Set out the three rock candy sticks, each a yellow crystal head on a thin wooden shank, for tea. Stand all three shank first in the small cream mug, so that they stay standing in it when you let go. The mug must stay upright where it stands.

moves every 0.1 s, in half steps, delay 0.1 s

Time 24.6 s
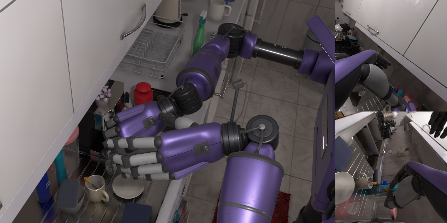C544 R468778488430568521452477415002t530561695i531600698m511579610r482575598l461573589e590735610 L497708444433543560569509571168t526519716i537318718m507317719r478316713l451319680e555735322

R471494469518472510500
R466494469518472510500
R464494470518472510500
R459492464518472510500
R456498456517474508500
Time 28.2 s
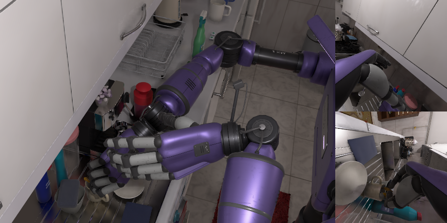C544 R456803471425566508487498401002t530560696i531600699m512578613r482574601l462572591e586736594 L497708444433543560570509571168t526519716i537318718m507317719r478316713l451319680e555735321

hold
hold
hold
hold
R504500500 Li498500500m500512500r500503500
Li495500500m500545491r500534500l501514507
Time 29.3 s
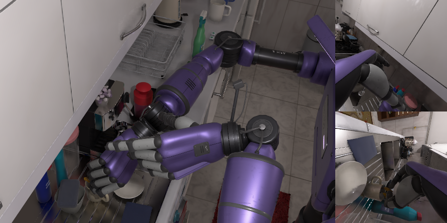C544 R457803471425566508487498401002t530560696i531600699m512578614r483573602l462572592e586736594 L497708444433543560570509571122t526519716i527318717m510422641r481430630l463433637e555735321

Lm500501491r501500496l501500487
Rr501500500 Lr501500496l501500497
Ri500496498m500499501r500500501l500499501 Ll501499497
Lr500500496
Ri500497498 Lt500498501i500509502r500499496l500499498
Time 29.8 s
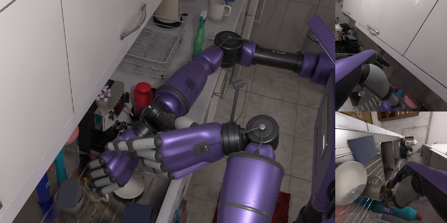C544 R457803471425566508487498401002t530560696i531600699m512577615r483573602l462571593e586736594 L497708444433543560570509571122t526519716i527318717m510424630r483431619l463432606e555735321

R504500500t500501500i500499500m500501500l501501500 Lt500490501i500518502
R504502500t500499500i500501500m500501499r500500499l501501499 Lt500487502i500518502
R506504499t500498500i500502500 Lt500487501i500513500
Rt500497500i500503500 Li500512500
Rt500496500i500504500 Li500512500
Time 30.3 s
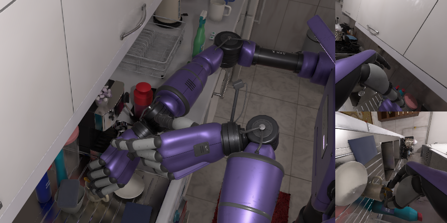C544 R457804471425566508487498401005t530559696i531602699m512578614r483573602l462572592e585736594 L497708444433543560570509571095t527503720i527340719m510424630r483430616l462431605e555735321

R505496502t500495500i499508500m500498505r500499503l501498504 Lt500496498i500512500
R511484500t500497500i499506499m499499510r500500506l501498507 Lt500489500i500512500
R517464499m499500510r500499507l500499506 Lt500488500i500512500
R531440501503500501500m499500509r500501506l499500505e504464505 L516492515t500488500i500512500
R542426505507500501500r500500503 L528484533498504501500t500489500i500512499
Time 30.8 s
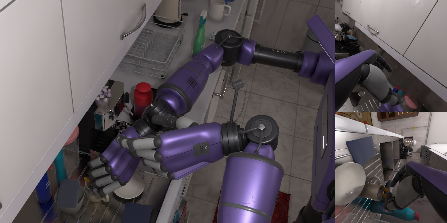C544 R458799471425565508487497401013t530554696i530610698m511577624r483573609l462570599e586735595 L497708444433543560570509571074t527492718i527359720m510424630r483430616l462431605e555735321

R555424519516496502500t499501500r499500504l501500503 L543474555494512505500t500489500i500512492
R567440538525492502500m500500503l501500502 L551472569487520506500t500489500i500511486
R571454549532488503500r500499503l501500502 L549472570484526509500t500489500i502512481
R572466557537488503500r500499502l501499502e524426524 L544476563483530510500t500489500i502511487
R571472560538488502500r500499502e527426521 L539480557485532511500t500489497i502511493e505508491
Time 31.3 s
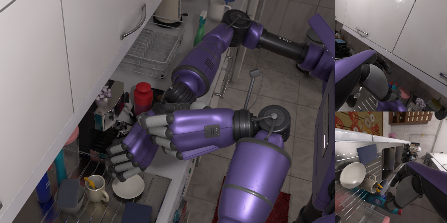C544 R475781481419557514496519402012t529555696i530611698m511575630r483572614l462569603e592712606 L509702461442547566580521556044t527473718i529382700m510424630r483430616l462431605e549730331

R573476559538490501500r500498502e527430516 L537484553485534511500t500489491i501509499e511512482
R571470560538492501500r500499501e526436514 L536488556485534511500t501488486i501506499e510518482
R572472562538492501500e527440512 L535496559485534511500t501489482e505526487
R570476563538492502500e528442509 L529506559487534510500t502489486e504534489
R568478564538492502500e529444507 L523514560487534510500t501492492e504538489
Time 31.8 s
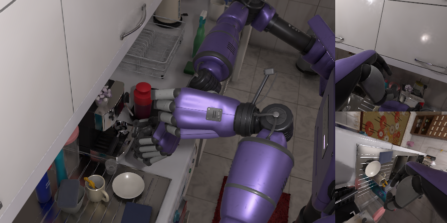C544 R492774495413546520504546411012t529555696i530611698m511575630r483570616l463569604e600697614 L518701476456553573589535529022t528455700i530390698m510424630r483430616l462431605e550729330

R566476563538494501500e531442506 L517522558488534512500t501493498e505542487
R566476564538494501500e534442502 L512532556487534510500t500495500e507546486
R568476564538494502500 L508540551489532509500t499506503i499502499e506550484
R570474563538494502500 L504546547490532511500t500499500i499501500e509552485
R571474564538494502500 L502548543490532511500t501497499e510552482
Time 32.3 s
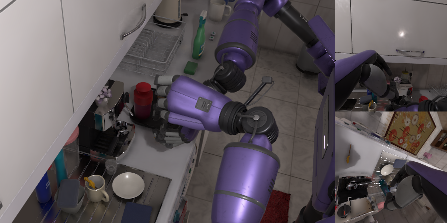C544 R510767512408532522509573432012t529555696i530611698m511575630r483570616l463569604e612680620 L522711491473562574589544495017t528451697i530390698m510424630r483430616l462431605e550734329

R571474564538494502500 L498550538489532509500t501494498e510548482
R569474565538494502500 L494554536489532509500i500501500e509546485
R569474565537494503500 L491558533489530509500e506542489
R569474565537494505500 L487558530490530511500i501501500
R569474565537494505500 L485558531490530511500
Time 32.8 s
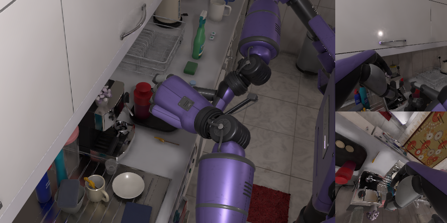C544 R530758530403517519510593464012t529555696i530611698m511575630r483570616l463569604e630663626 L521728502491572568576549458012t529445695i530389698m511424630r483430616l462431605e552743326

R570474567535496504500 L485558531487528510500
R571472569532496503500e553466515 L485558531487528510500
R563474562523500503500e548474520 L486558533487528510500
R550480548512504501500e538488520 L488558532487528510500i499501499
R528488527e515496509 L488558532486528508500
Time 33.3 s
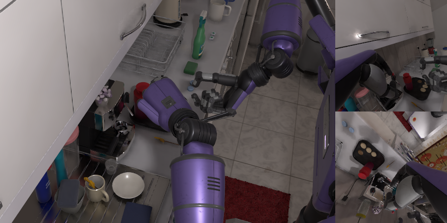C544 R547751546401509514507599486012t529555696i530611698m511575630r483570616l463569604e646655634 L519744510502582558555547431012t529445695i531390698m510424630r483430616l462431605e548746332

L486560533486526508500
L484560533487526510500
L484562533485528511500
R503498501502502499500 L487558534485528511500
L494558536485528511500
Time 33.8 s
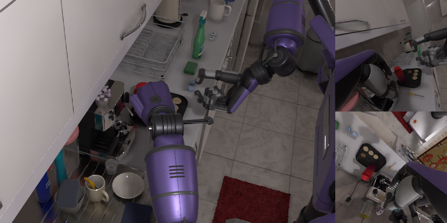C544 R547751547402510517507599487012t529555696i530611698m511575630r483570616l463569604e647654632 L515761519509590543528539412012t529445695i530390698m511424630r483430616l462431605e541750346

R508496499 L496556535485528511500i501500500e471518577
L498554534485528511500e472510579
L496554535483526512500e473508585
L496558535483526512500
L493562538483528512500i499501500
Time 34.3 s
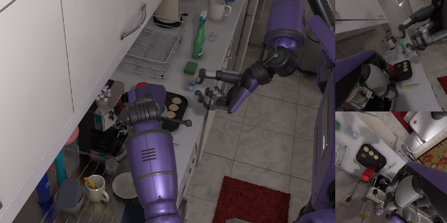C544 R548750547402509517507599488012t529555696i530611698m511575630r483570616l463569604e648653632 L513778527510596526498526404012t529445695i531390698m510424630r483430616l462431605e534752366

L490568540483528512500
L489578544485522511500
L488586547489516509500e491524587
L489592544494508507500e496532570
L491592539500502504500e502544552
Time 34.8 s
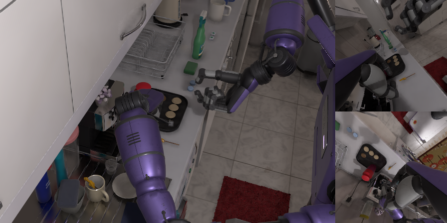C544 R548751547402510517508599487012t529555696i530611698m511575630r483570616l463569604e647653632 L509798536508599512476514404012t529445695i530390698m510424630r483430616l462431605e531755385

L496580526
L499562513
L500532504
L503510501
hold
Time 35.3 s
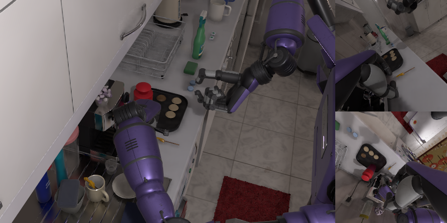C544 R548751547402510517508599487012t529555696i530611698m511575630r483570616l463569604e648653632 L508814542508599512476514404012t529445695i530390698m510424630r483430616l462431605e531764391

hold
hold
hold
R500498500
R500498500
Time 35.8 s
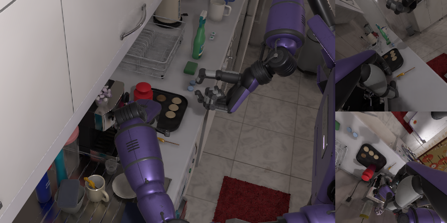C544 R548751547402510517507599487012t529555696i530611698m511575630r483570616l463569604e647653632 L508814542507599513476514404012t529445695i530390698m510424630r483430616l462431605e532764390

hold
hold
L509508509i501500500m499500500
L515518519498502501500
L525534530498506501500
L530542537500508500500
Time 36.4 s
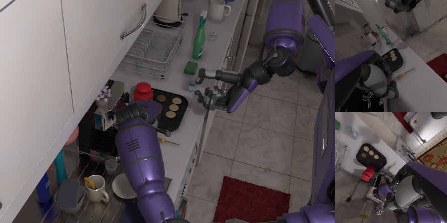C544 R548751547402510517507599487012t529555696i530611698m511575630r483570616l463569604e647653632 L510817544507599512475514404012t529445695i531390698m510424630r483430616l462431605e532766393

L527550530500508500500e506530543
L517548519501504502500
L509534509
L506524504
hold
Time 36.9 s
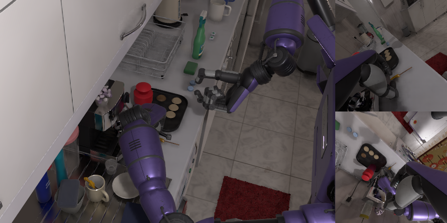C544 R547751547402510517508599487012t529555696i530611698m511575630r483570616l463569604e647653632 L514829550508599511471513405012t529445695i531390698m510424630r483430616l462431605e533771398

Li499500500
L504498498
Lm501500500
Lt500496500i500504500
L503500501t500495500i500505500
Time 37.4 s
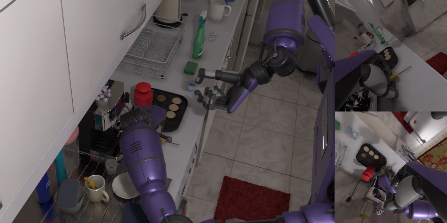C544 R548751547402510517507599487012t529555696i530611698m511575630r483570616l463569604e647653632 L514830550507599512471514405012t529445695i531390698m510424630r483430616l462431605e533772398

Li500505500
L502500499i500505500
L502500499i501505500
Lt500499500i501506499
Lt500498501i500506500
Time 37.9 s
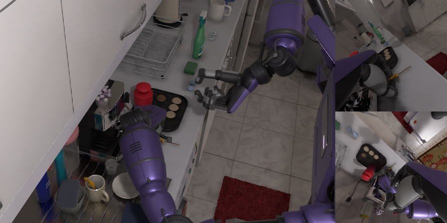C544 R548751547402510517507599487012t529555696i530611698m511575630r483570616l463569604e647653632 L514830550507599512471514405003t530440695i531397699m511424630r483430616l462431605e533772398

Lt500501500i499501499
Lt500498499i500503498m500500497r500500497l501500497
Lt501495498i501505497m500501494r500500495l501499495
Li501505497r500500495
Lt501493499i501506498m500500494r500500495l501499496
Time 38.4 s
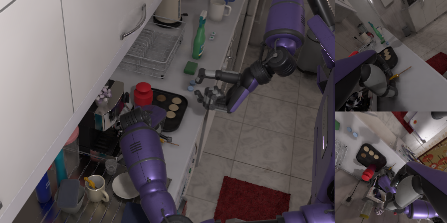C544 R548751547402510517507599487012t529555696i530611698m511575630r483570616l463569604e647653632 L514830550507599512471514405002t530440695i531400698m511424627r483430613l463431602e533772398

Lt500494498m500500494r500499495l501499496
L503496501m500500494r500499495l501499496
L503486501m500500495r500499495l501499496
L502470499t501494498m500500495r500499495l500499496
L503448497501500502500m500500495r499499495l500499496
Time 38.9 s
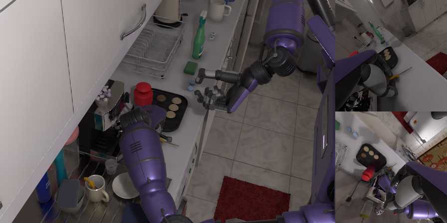C544 R547751547402510517508599487012t529555696i530611698m511575630r483570616l463569604e647653632 L514829550507599512471514405001t529439695i532400698m511425617r483429605l463429595e533771398

L504432489500500504500m500499496r499499496l500499496e494470505
L508418470500498511500m500498497r499498497l500499497e491456475
L514414450500494520500
L519420430500492529500m500498498r500497498
L523430419501492532500
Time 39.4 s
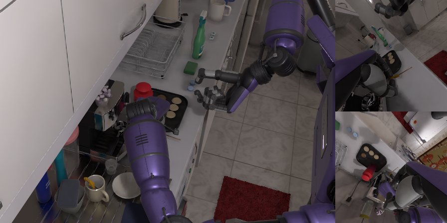C544 R547751547402510517507599487012t529555696i530611698m511575630r483570616l463569604e648653632 L515810542495599513473511404001t529439695i532400698m511423611r482427599l462427590e531758384

L523438415501494532500
L519440415500494533500
L510442416497494532500e515458427
L504446417496492530500
L487448418496492530500
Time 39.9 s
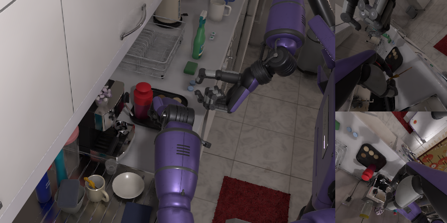C544 R548750547402509517507599487012t529555696i530611698m511575630r483570616l463569604e647653632 L517792519461591514479506402002t529439695i532400698m511422610r483426598l462427589e536746357

L472454418494492531500
L453462425494492531500
Ri501499500m499501500 L439468433495490533500
L425476442497490532500
L418482449498490534500e517506466
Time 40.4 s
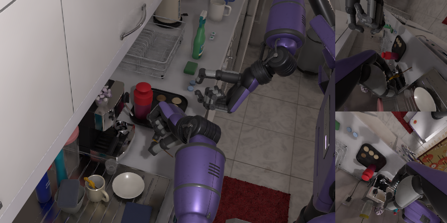C544 R548750547402510517507599487012t529555696i530611698m511576630r483570616l463569604e647654632 L507781501436576510486502401002t529439695i532400698m511422610r483426598l462427589e542744342

L410490457496490535500
Rm500500501 L408494462497490537500
L408496467499490538500
R504498498i499499500m501500501 L406498466499490538500
L406498466499490538500
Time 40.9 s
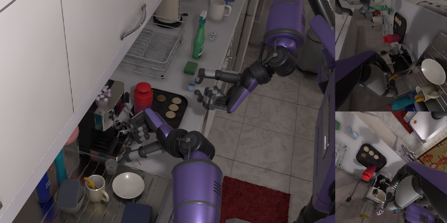C544 R547751547402510517508599487012t529555696i531611698m510576630r483570616l463569604e647654632 L479776488413549503496499400002t529439695i532400698m511422610r483426598l462427589e548750333

L404500467499490538500e507546497
L406504466500492533500e508546499
Ri500499499 L408508467501494526500e507540497
L436524474501498517500e506534499
L467536484500500509500
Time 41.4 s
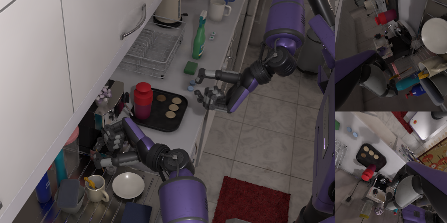C544 R547751547402510517508599487012t529555696i530610698m511576630r483570616l463569604e647654632 L455774480404527496504500400002t529439695i532400698m511422610r483426598l462427589e550757331

L493528494
hold
hold
hold
hold
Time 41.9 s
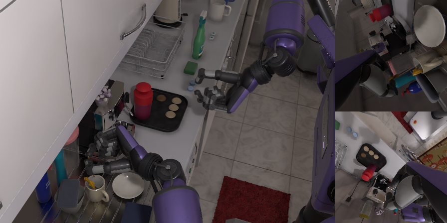C544 R547751547402510517508599487012t529555696i530610698m511576630r483570616l463569604e647653632 L451779478403523496504500400002t529439695i532400698m511422610r483426598l462427589e551761329

hold
L509508505497500503500
L519518509494500507500
L527538507492500512500
L526552504492498512500
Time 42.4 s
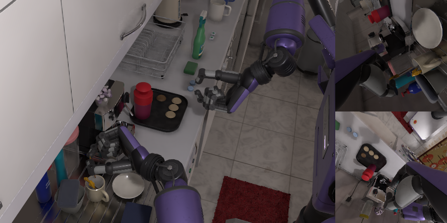C544 R547751547402510517508599487012t529555696i530610698m511576630r483570616l463569604e647654632 L453781479402520496504498400002t529439695i532400698m511422610r483426598l462427589e551764330

L520562500493500510500
L514562498
L511558495e506534508
L509550496e503526507
L507536497e501520508
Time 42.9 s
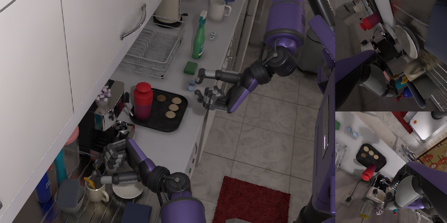C544 R547751547402510517508599487012t529555696i530610698m511576630r483570616l463569604e647654632 L457796478401514495504495400002t529439695i532400698m511422610r483426598l462427589e554773330

L506526499e499516512
L504510500e496508511
Le494504511
L502498499500500500500
hold
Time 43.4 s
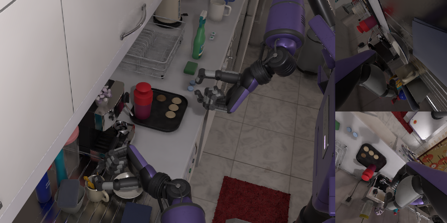C544 R547751547402510517508599487012t529555696i530610698m511576630r483570616l463569604e647654632 L458802478401514495504494400002t529439695i532400698m511422610r483426598l462427589e555776330

hold
hold
hold
L504496500t502493497i500505498r499499499
L504494500
hold
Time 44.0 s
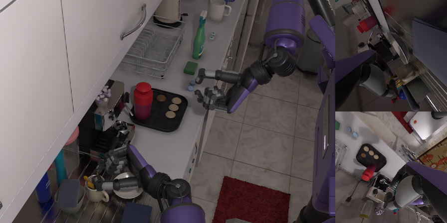C544 R547751547402510517507599487012t529555696i530610698m511576630r483570616l463569604e647654632 L458802478401514495504495400002t529439695i531400698m511422610r483425598l462427589e555776330

hold
L503498501
hold
L503500501t501497499i501503499
L503502501t499500500i500501500l500500501
L504502500t500502500i500499500l500500501
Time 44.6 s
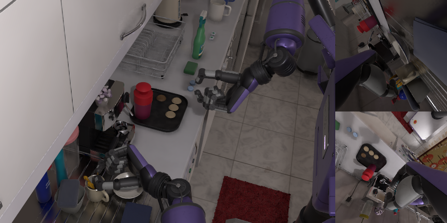C544 R547751547402510517507599487012t529555696i530610698m511576630r483570616l463569604e647654632 L458802478401514495504495400003t530440695i531400698m511422610r482425598l461427589e555776330

L504502500t500503500i499497500l501500500
Lt500504500i499496500l501500500
L502496499t500506500i499492500m500501505r500501503l501501503
L506488499t500503500m500501510r500501506l502505505
L516476502m500501510r500502506l501503509
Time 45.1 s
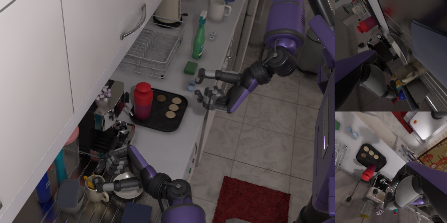C544 R547751547402510517507599487012t529555696i530610698m511576630r483570616l463569604e647654632 L458802478401514495504495400012t529446695i530392698m511423615r482426601l462429592e555776330

L530458504502498499500m500500511r500503511l501501505
L541442503504498498500m500500504r501502508l500500504e490482507
L549428506511496495500m500500504r500499506l501500503e487480510
L552420509523492492500m500500504r500500504l501500503e485490520
L555416515530490489500l501500503
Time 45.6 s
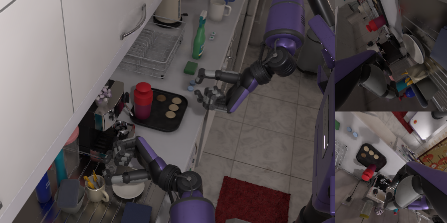C544 R547751547402509517507599487012t529555696i530610698m511576630r483570616l463569604e647654632 L467789479402517495505501400013t529446695i530390698m511423624r483428612l462431600e555772329

L554416517530488489500m500500504l501500503
L549416517530488489500m500500503r500501502
L548418518531488490500l501501502
L542428516525490493500e474504545
L537444514516492497500e476498539
